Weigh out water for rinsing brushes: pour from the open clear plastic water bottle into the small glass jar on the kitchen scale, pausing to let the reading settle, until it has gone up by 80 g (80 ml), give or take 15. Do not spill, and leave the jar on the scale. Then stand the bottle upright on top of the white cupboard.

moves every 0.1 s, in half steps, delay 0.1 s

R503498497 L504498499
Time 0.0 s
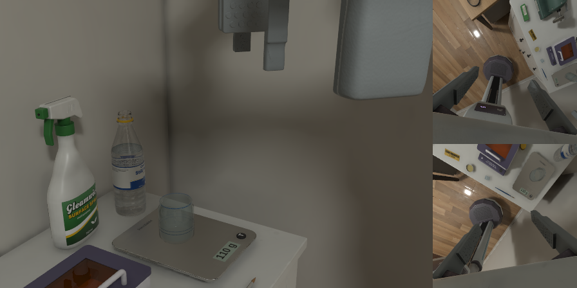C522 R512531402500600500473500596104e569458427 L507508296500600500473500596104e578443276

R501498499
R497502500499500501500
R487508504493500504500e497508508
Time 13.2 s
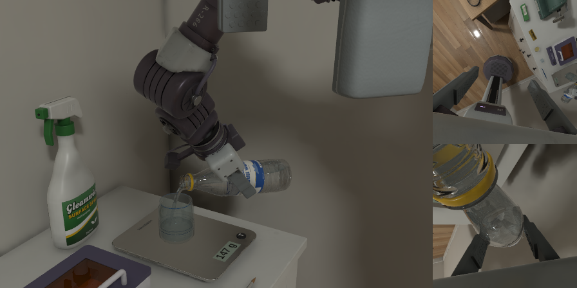C522 R513603461543576548463466587059e516496421 L507508297501600500473501596104e578443276

R503494497
R503494497501500499500
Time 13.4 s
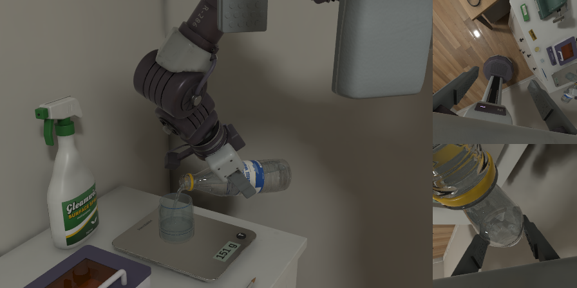C522 R513603461543576548463466587059e516496421 L507508297501600500473501596104e578443276

hold
R503494500
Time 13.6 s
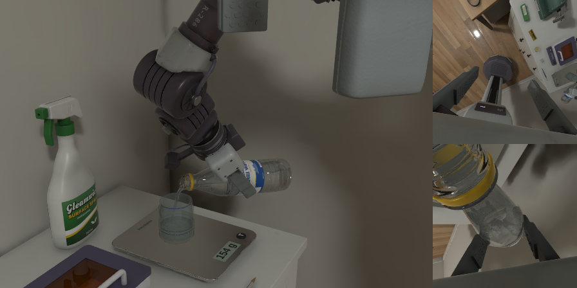C522 R513603461543576548463466586059e516496421 L507508297501600500473500596104e578443276

hold
hold
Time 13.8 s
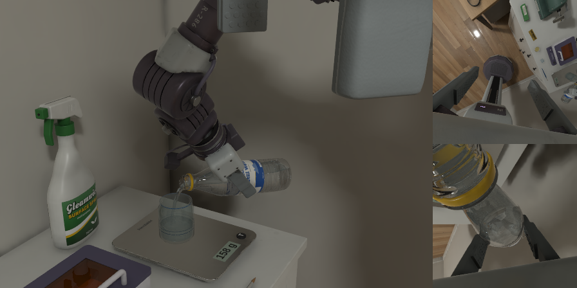C522 R513602461543576548463466586059e516496421 L507508296501600500473500596104e578443276

R503498497500500503500
R501504496498500507500
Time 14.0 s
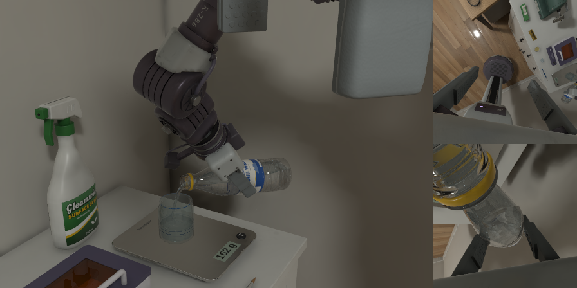C522 R513603461543576548463466586059e516496421 L507508297501600500473501596104e578443276

R500510497494500511500
R500514497493500513500
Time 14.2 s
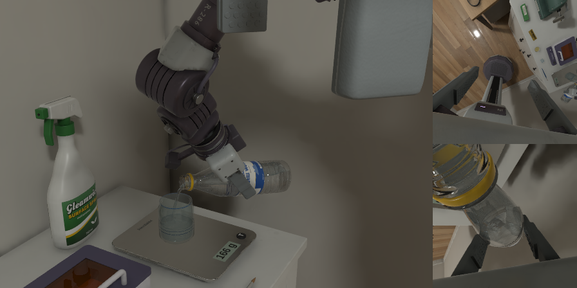C522 R513604461540579547464466587059e518496424 L507508296501600500473500596104e578443276

R500514497494500514500
R500510497496500513500
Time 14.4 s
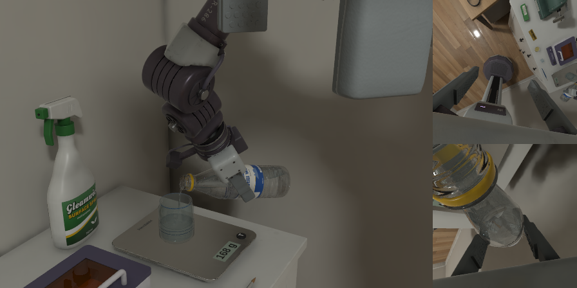C522 R513605461537581545465467588059e519496425 L507508297501600500473500596104e578443276

hold
R501498496
